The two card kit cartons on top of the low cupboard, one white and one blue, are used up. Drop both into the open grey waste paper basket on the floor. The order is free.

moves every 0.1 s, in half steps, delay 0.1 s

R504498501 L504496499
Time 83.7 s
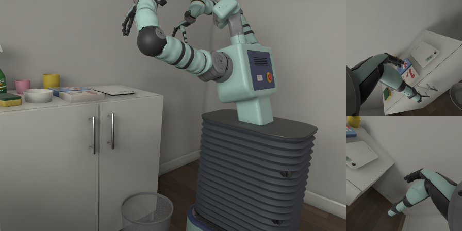C514 R506486604500600500426500568081t513490603i518589604m503590605e585444632 L458484522500600500573500432081t513510603i518411604m503410605e484493456

Lt500501500i500498500
R502496499 Lt500507497i500492496m500495498
R502496499 Lt500513493i500486493m500489494
Lt499517489i500482487m500482488
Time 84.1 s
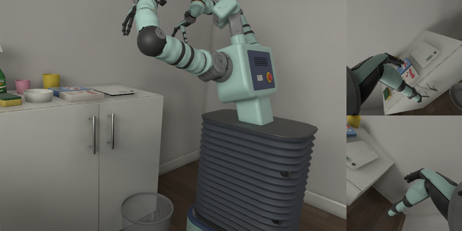C514 R506486603500600500426501568081t513490603i518589604m503590605e585444632 L458484522500600500573500432081t513514602i518408603m503408604e484493456

Lt499514489i500485489m500487490
Lt499509492i500490492m500491493
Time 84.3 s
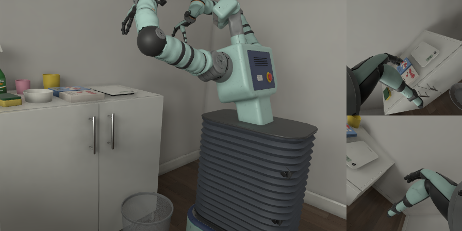C514 R506486603500600500426500568081t513490603i518589604m503590605e585444632 L458484522500600500574500432081t512524596i518397597m503397598e484493456

Lt499505495i500495495m500494495
Lt501502498
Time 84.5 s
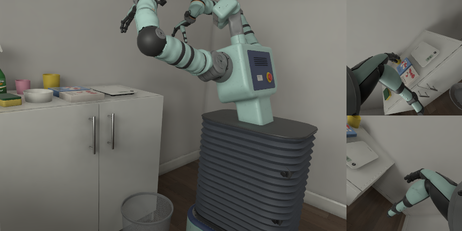C514 R506486603500600500426500568081t513490603i518589604m503590605e585444632 L458484522500600500574500432081t512530591i518391592m503393594e484493456

Li500501500m500499499
L490506503t501497504i500502502m500502502
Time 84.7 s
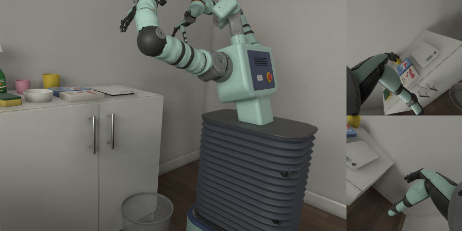C514 R506486603500600500426500568081t513490603i518589604m503590605e585444632 L458484522500600500574500432081t512531590i518390590m503390591e484493456

L468520506t500494504i500506504m500503502
L445536506t500498502i500503502m500502502
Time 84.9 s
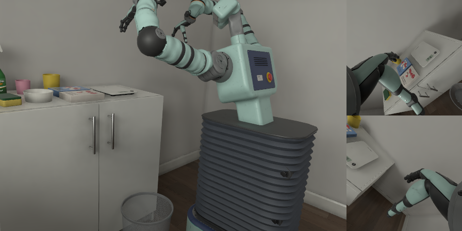C514 R506486603500600500426500568081t513490603i518589604m503590605e585444632 L456486523500600500574500432081t513529591i518392591m503391592e484493455

L431546506t500496502i500504502m500502501
L421550509t500486507i500510505m500506502
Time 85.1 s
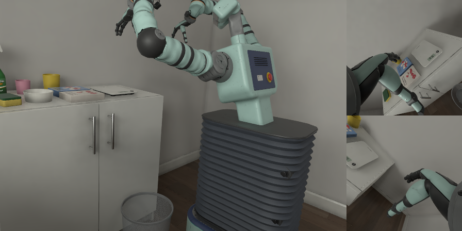C514 R506486603500600500426500568081t513490603i518589604m503590605e585444632 L449491524501600500573499432081t512527593i518395593m503392593e483495455

L417554511t500499501i500499500m500501501
L417556511t500492504i500505503m500504502
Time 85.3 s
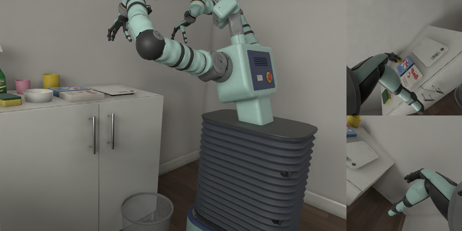C514 R506486603500600500426500568081t513490603i518589604m503590605e585444632 L440497525501600500573499432081t512521596i518400596m503395594e482496456

L416556511t500507496i500495498m500498499
L416556511m500499500
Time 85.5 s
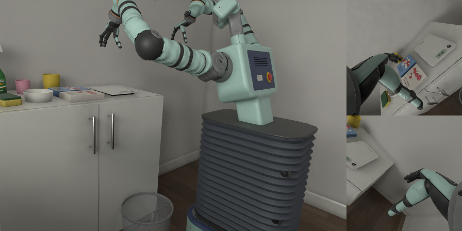C514 R506486603500600500426500568081t513490603i518589604m503590605e585444632 L430503526501600500573499432081t512520597i518399596m503396595e482495457

L416558511
L419562510
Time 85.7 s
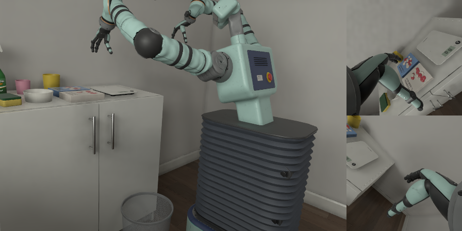C514 R506486603500600500426500568081t513490603i518589604m503590605e585444632 L421510528502600500573499432081t512525594i518396595m503395595e481491460

L427568508i500499499
L439578506
